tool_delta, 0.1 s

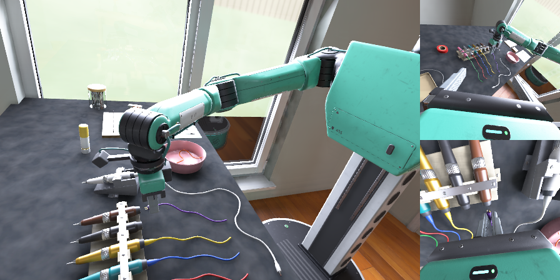R -63 421 403, 12 99 5, -34 0 94, 9. L 280 175 127, -73 44 52, 46 -24 86, 110. Camera 1224, 8 48 87, 98 -17 0

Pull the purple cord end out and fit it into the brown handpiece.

R504500500500500500491 L500500500500500500500
